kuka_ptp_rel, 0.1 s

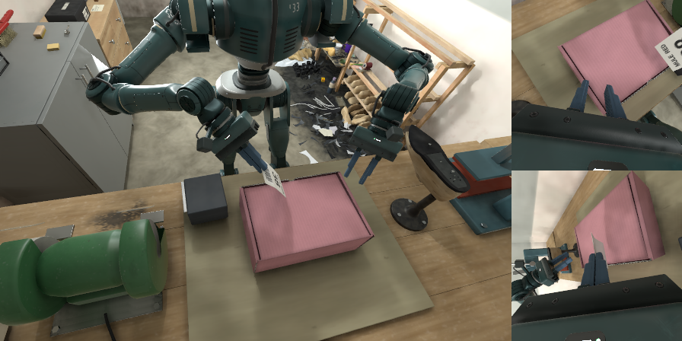R joints 54 50 -49 118 -111 59 70, 504 -106 237, 50 60 -62, 0 -72 -69, 0. L joints 67 48 -64 105 -108 66 7, 542 147 187, 42 -40 -81, -70 -71 -2, 30. Torso joints 405. Base. Camera 813 -218 663, -56 18 -81, 22 97 7

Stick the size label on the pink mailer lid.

R: PTP_REL {A1 1.53, A2 -4.60, A3 -1.39, A4 -3.72, A5 -2.18, A6 0.59, A7 0.44}
